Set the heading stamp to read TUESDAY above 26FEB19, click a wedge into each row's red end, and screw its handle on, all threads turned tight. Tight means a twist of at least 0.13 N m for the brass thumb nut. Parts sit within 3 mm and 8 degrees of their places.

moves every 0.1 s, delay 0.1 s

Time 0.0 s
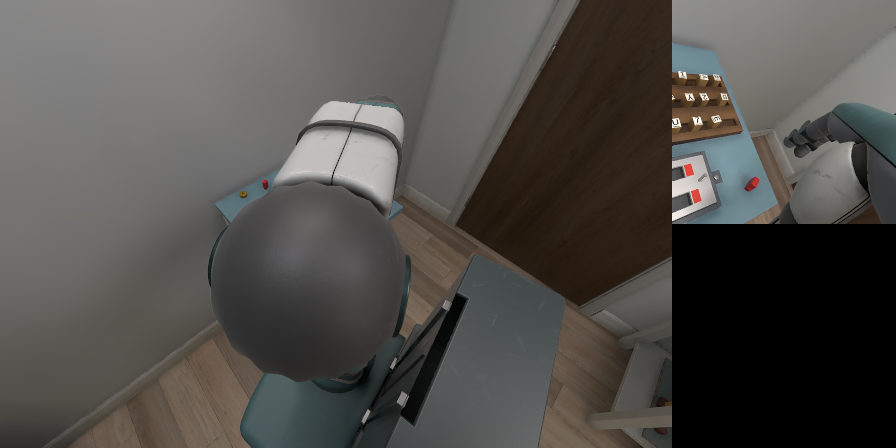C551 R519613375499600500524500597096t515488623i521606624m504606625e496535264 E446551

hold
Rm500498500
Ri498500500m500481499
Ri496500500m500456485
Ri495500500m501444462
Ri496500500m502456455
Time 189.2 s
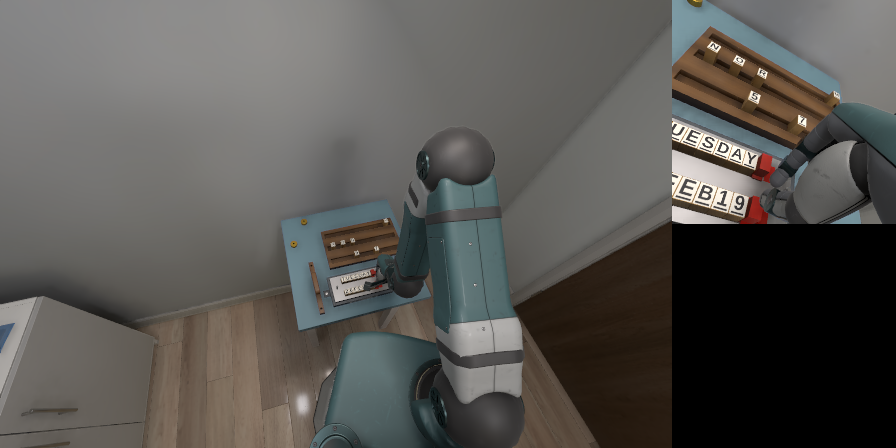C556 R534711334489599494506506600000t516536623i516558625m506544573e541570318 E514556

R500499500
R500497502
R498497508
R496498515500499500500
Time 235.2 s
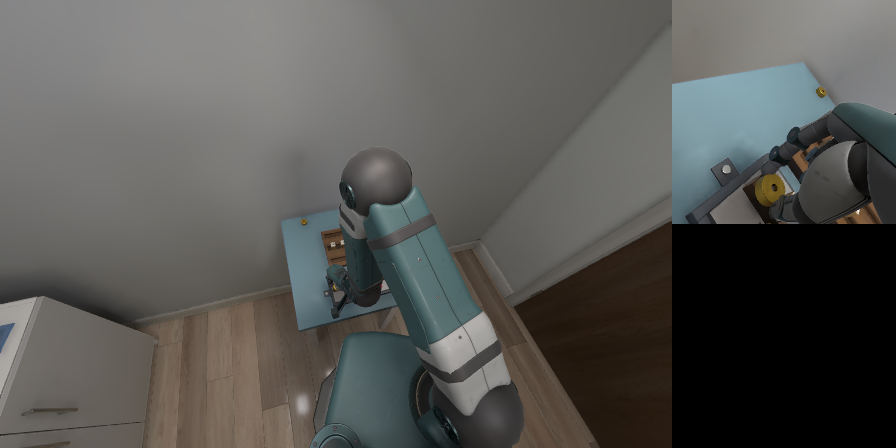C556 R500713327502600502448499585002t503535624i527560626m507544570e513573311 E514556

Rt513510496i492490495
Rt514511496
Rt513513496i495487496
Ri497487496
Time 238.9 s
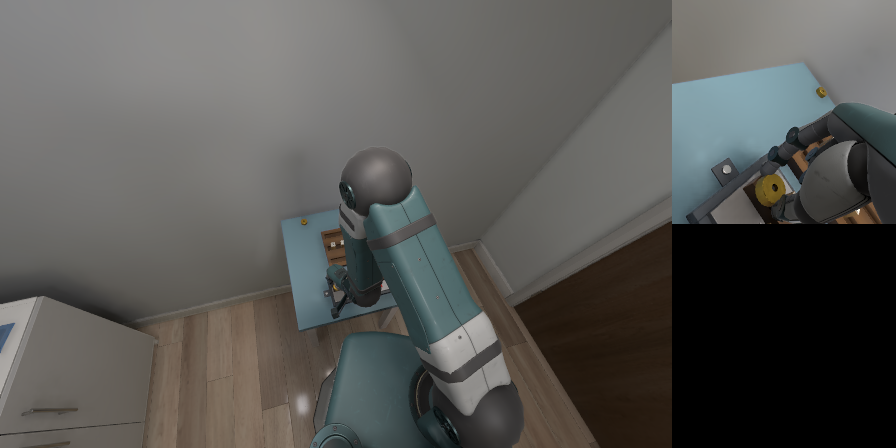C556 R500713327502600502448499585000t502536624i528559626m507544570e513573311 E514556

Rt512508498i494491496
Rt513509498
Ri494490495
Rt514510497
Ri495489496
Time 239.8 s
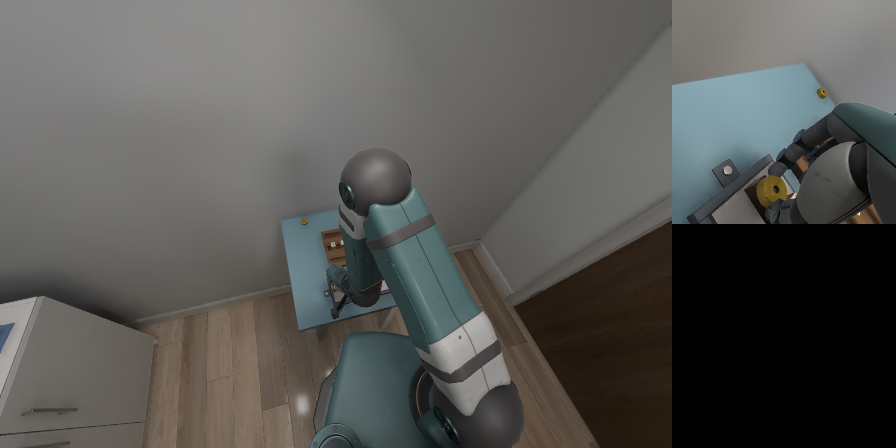C556 R500713327502600502448499585007t506531623i520563626m507544570e513573311 E514556

Rt499497500i504503500
Rt494501500i506499500
Rt491504500i508495500
Rt491506500i508494500
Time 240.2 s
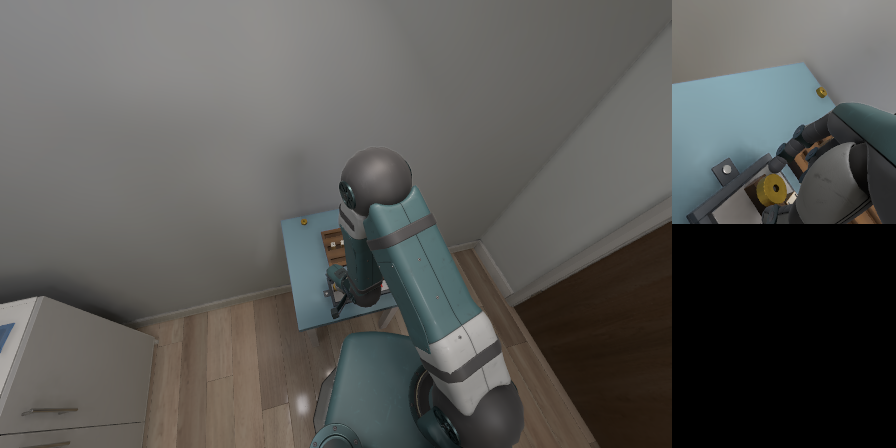C556 R500713327502600502448499585014t506527624i524568626m507544570e513573311 E514556

Rt496507500i504493499
Rt504510500i498491499
Rt510514499i493487497
Rt511513498i492487496
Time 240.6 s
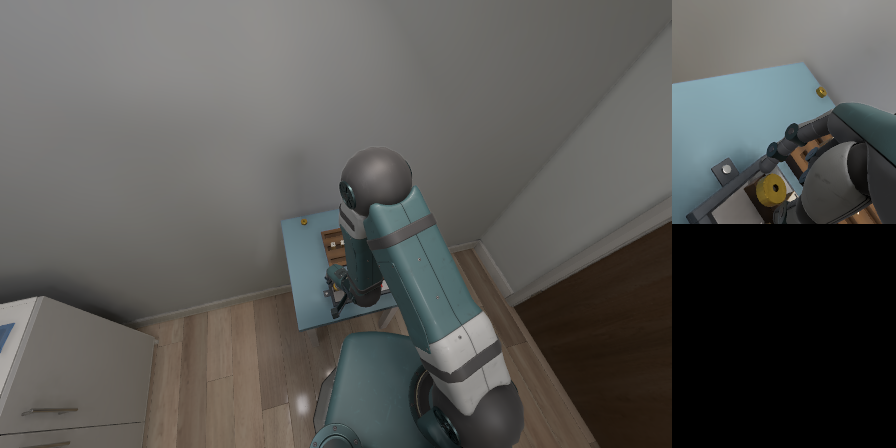C556 R500713327502600502448499585002t499535624i531560625m507544570e513573311 E514556

Rt512508499i494491497
hold
hold
Rt512509499i496491497
Rt512509498i495491496
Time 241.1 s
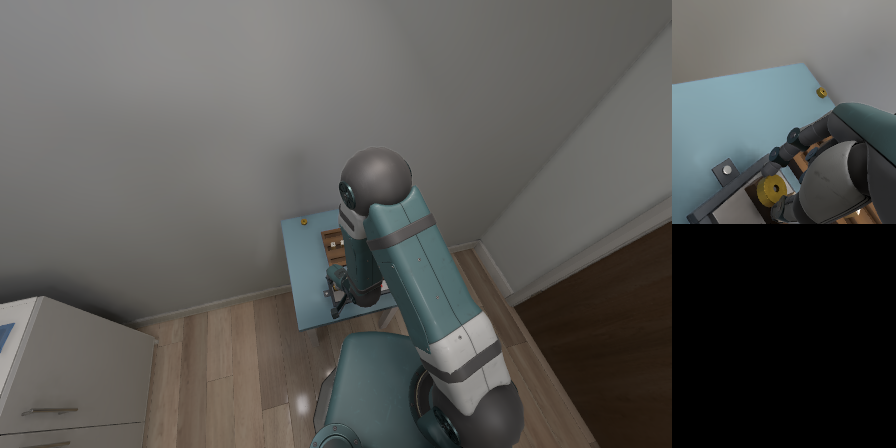C556 R500713327502600502448499585001t502535624i527559626m507544570e513573311 E514556

Rt512509498
hold
Rt511510497
Ri496491496
Rt499498500i500504500
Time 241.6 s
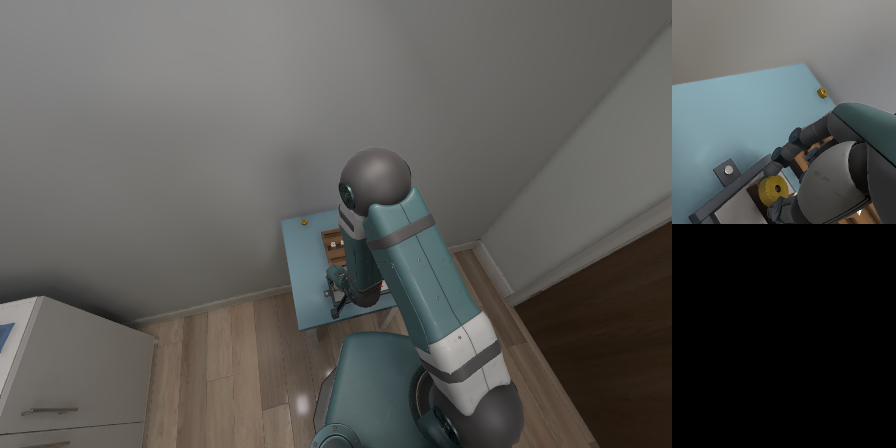C556 R500713327502600502448499585004t505533624i525560625m507544570e513573311 E514556

Rt497496500i502506500
Ri503505500
Rt496499500i504501500
Rt495502500i504498500
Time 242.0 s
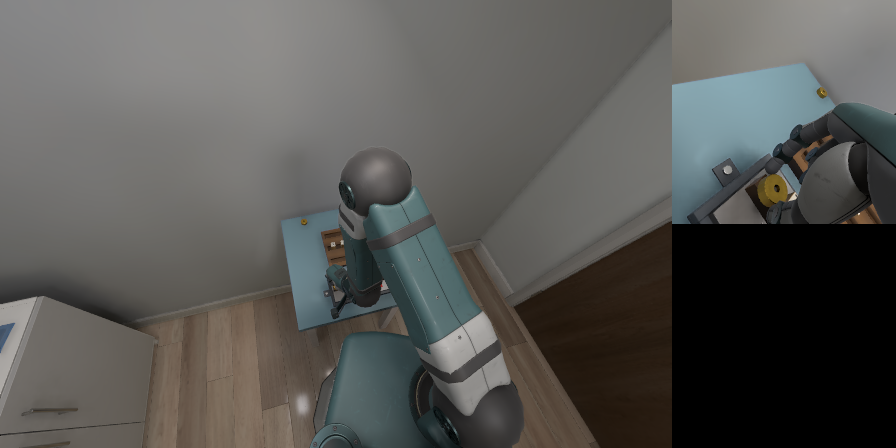C556 R500713327502600502448499585010t503530624i526565625m507544570e513573311 E514556

Rt495504500i504496500
Rt498505500i503496500
Rt503507499i499493499
Rt509511499i494489498
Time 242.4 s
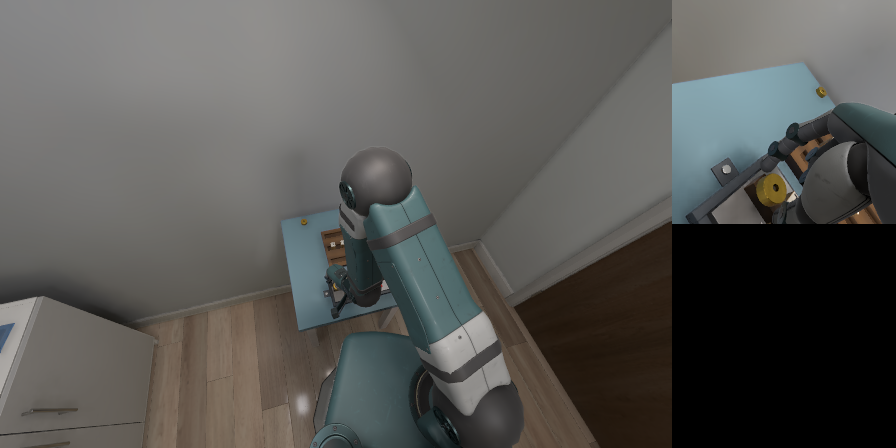C556 R500713327502600502448499585006t498533624i531562625m507544570e513573311 E514556

Rt512513498i492486496
Rt512508499i494491497
hold
hold
hold
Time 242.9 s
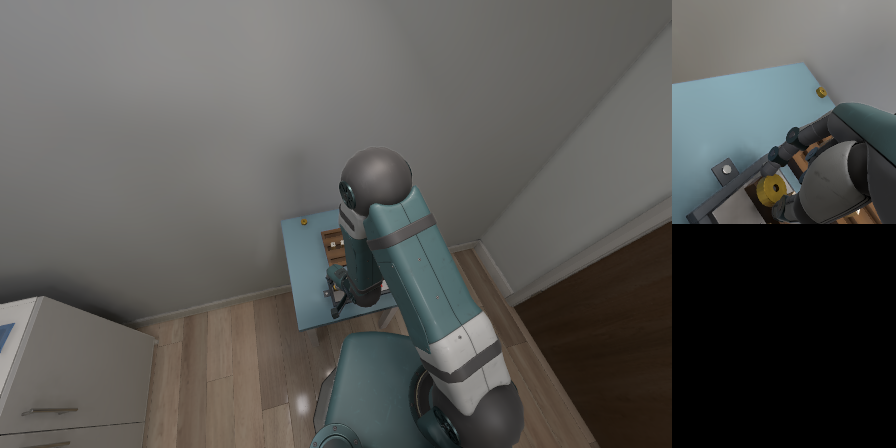C556 R500713327502600502448499585001t502536624i528558625m507544570e513573311 E514556

Ri496491497
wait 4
Rt508510498
Rt502504500i499497499
Rt497498500i503503500
Rt498496500i503505500
Rt502493500i499507500
Rt509492500i493508500
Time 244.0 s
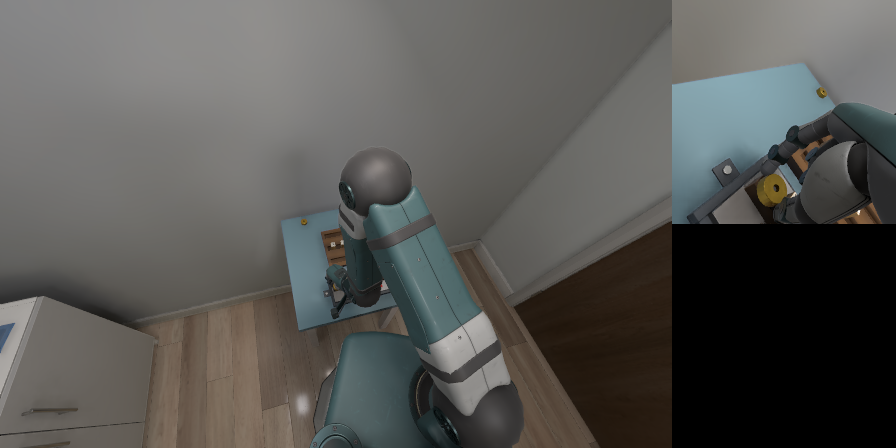C556 R500713327502600502448499585003t499534623i530561625m507544570e513573311 E514556

Rt513492500i487507500
Rt501500500i499500500
Rt500500501i499499500m500500501
Rt505498501i495500500m499500504
